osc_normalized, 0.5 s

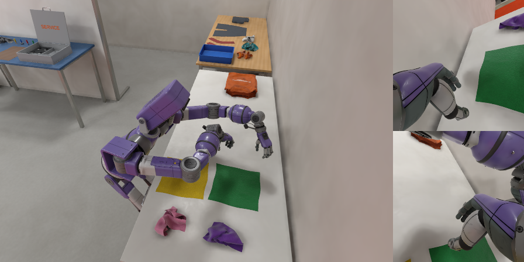R 421 277 948, 0 -1 -100, 50 86 0, 50, tips 15 15 124, 21 79 126, 4 80 126, -13 80 122. L 646 325 947, 0 0 -100, -79 62 0, 50, tips 15 -14 125, 21 -79 125, 4 -79 125, -13 -80 122. Base. Camera 666 -722 1956, -30 69 -66, 91 41 2

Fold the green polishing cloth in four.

[0.000, 0.000, 0.000, 0.000, 0.000, 0.000, -0.04, 0.000, 0.000, 0.000, 0.000, 0.000, 0.000, 0.000, 0.000, 0.000, 0.000, 0.000, 0.000, 0.000, 0.000, 0.000, 0.000, 0.000, 0.000, -0.05, 0.000, 0.000, 0.000, 0.000, 0.000, 0.000, 0.000, 0.000, 0.000, 0.000, 0.000, 0.000, 0.039, -0.154, 0.000]
